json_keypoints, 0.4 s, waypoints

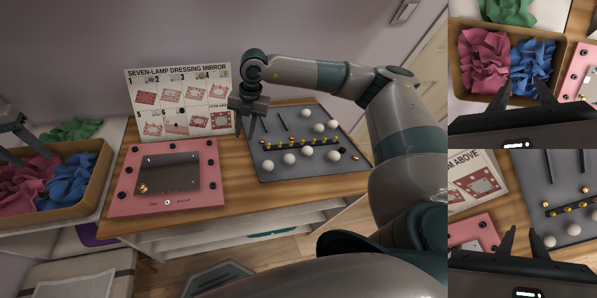R 549 -252 105, 0 1 -100, -62 -79 0, 37. L 611 412 156, 0 0 -100, 12 -99 0, 60. Base. Head -19 49. Camera 129 -25 568, 62 -21 -76, -33 -95 0
{"right": {"points": [549.0, -253.1, 224.5, 566.4, -230.0, 104.6, 531.1, -274.8, 104.4]}, "left": {"points": [611.1, 411.8, 275.7, 615.8, 372.4, 155.7, 606.3, 451.7, 155.8]}, "base": [0.0, 0.0, 0.000], "head": [-0.331, 0.856]}

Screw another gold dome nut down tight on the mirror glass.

{"right": {"points": [564.6, -344.9, 206.2, 569.9, -316.7, 86.3, 558.7, -372.5, 86.2]}, "left": {"points": [611.2, 411.7, 275.8, 615.8, 372.2, 155.7, 606.4, 451.5, 155.8]}, "base": [0.0, 0.1, 0.000]}
